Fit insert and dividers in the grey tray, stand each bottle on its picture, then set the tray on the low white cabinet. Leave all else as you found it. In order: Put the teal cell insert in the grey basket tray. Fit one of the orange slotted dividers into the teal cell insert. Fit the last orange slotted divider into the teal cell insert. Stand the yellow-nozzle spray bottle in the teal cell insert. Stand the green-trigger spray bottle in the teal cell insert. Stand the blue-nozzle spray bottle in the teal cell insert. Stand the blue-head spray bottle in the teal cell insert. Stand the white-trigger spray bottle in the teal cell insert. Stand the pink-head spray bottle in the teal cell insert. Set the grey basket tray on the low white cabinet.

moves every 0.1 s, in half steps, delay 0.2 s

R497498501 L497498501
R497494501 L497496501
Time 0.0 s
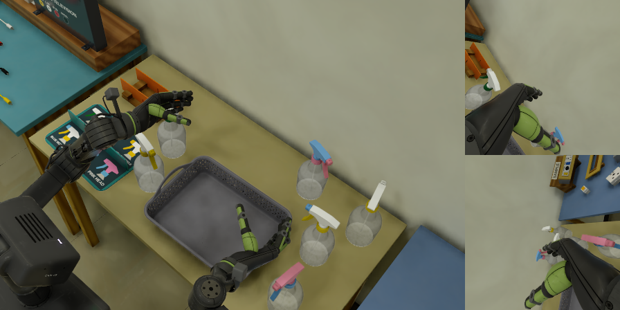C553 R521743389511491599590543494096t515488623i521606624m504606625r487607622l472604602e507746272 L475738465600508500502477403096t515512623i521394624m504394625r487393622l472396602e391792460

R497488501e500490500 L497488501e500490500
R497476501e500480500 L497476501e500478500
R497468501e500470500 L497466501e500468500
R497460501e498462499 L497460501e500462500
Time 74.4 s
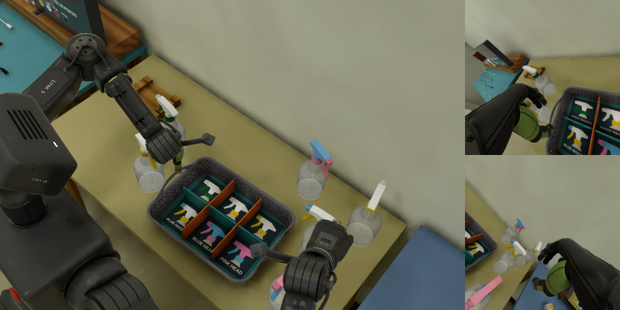C553 R551743369520596521543472586036t515521624i524573626m506573625r490540566l479539560e506725271 L466771452509600499511498401042t514482625i523425625m507425625r490460566l479461560e411706479

L469480523502534489500
L470484521502534489500
L470488521504536490500
L469490523504536490500
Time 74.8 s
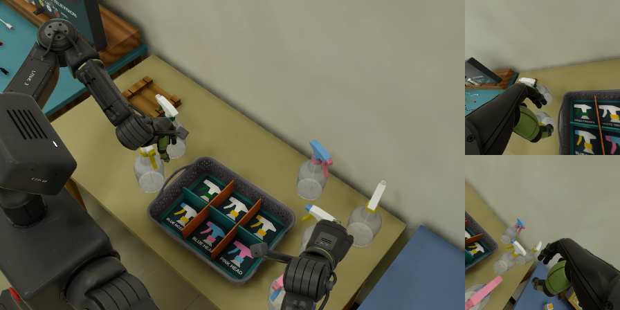C553 R551743369520596521543472586036t515521624i524573626m506573625r490540566l479539560e506725270 L460766456516599498484501401042t514482625i523425625m507425625r490460566l479461560e393703485

L469492523501534491500
L470496521501536491500
L470498521504536490500
L469500523504536490500
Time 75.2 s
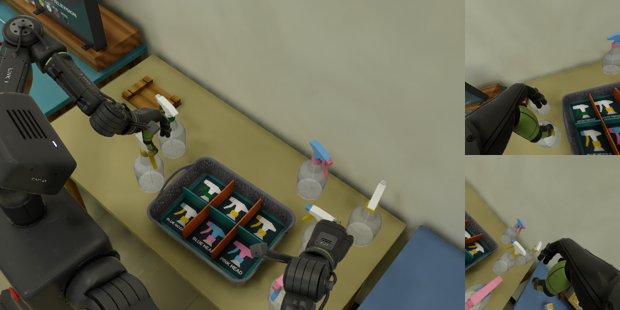C553 R551743370520596521543472586036t515521624i524573626m506573625r490540566l479539560e506725270 L454765461522598495458504410042t514482625i523425625m507425625r490460566l479461560e370705486

L469502523502534489500
L469504523502534489500
L470508521503536492500
L473508521503534492500
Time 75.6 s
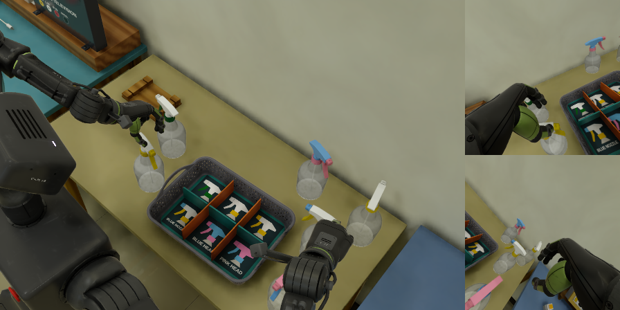C553 R551743370520596521543472586036t515521624i524573626m506573625r490540566l479539560e506725271 L448765466527596490436511424042t514482625i523425625m507425625r490460566l479461560e347711481

L477506518501530491500
L482504514501522494500
L489500510502514497500
L495498504501506498500
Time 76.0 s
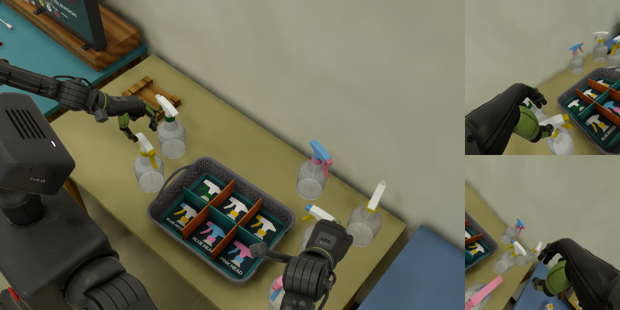C553 R551742370520596521543472586036t515521624i524573626m506573625r490540566l479539560e506725271 L443767470530594485420516442042t514482625i523425625m507425625r490460566l479461560e333715474

hold
hold
hold
hold
L499500497
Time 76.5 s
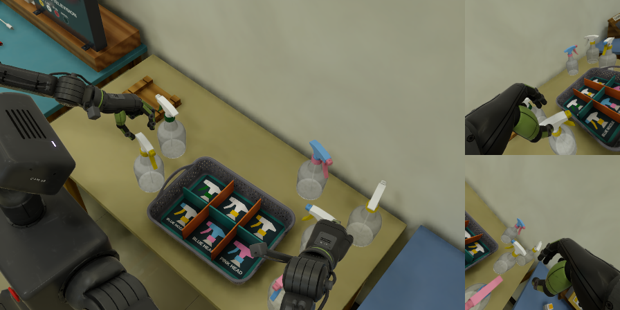C553 R551743370521596521543472586036t515521624i524573626m506573625r490540566l479539560e506725271 L442767471530594484418517445042t514482625i523425625m507425625r490460566l479461560e332715473

hold
hold
hold
L499522497
L499544497
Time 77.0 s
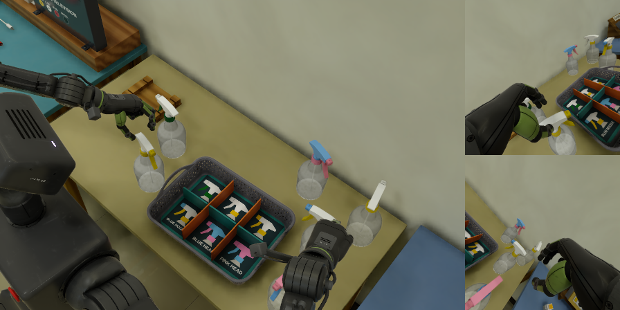C553 R551743370521596521543472586036t515521624i524573626m506573625r490540566l479539560e506725271 L442767471530594484418517445042t514482625i523425625m507425625r490460566l479461560e332715473

L499550497498500499500
L499546497
L498534496
L498520496
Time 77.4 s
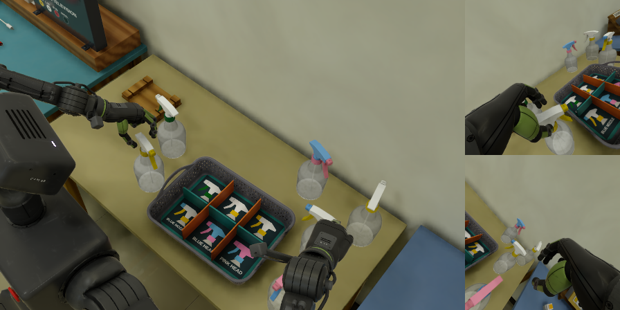C553 R551743370521596521543472586036t515521624i524573626m506573625r490540566l479539560e506725271 L442777470531594484418517445042t514482625i523425625m507425625r490460566l479461560e335717475

L499508497
hold
hold
Lt501493500i500505500m500505500
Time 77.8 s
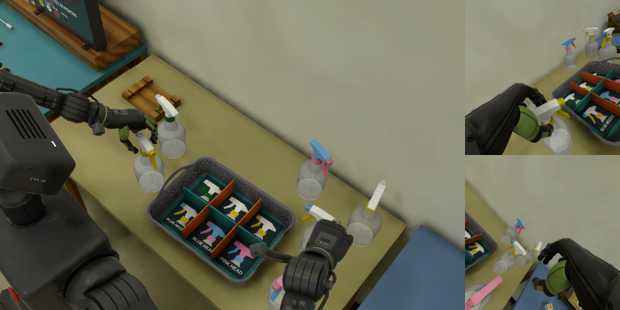C553 R551743370521596521543472586036t515521624i524573626m506573625r490540566l479539560e506725271 L442781470531594484418517445042t514482625i523425625m507425625r490460566l479461560e336717476

hold
Li500505500m500505500
Lt500494500i500505500m500505500
Lt500495500i500505500m500505500
Lt500495500i500505500m500505500
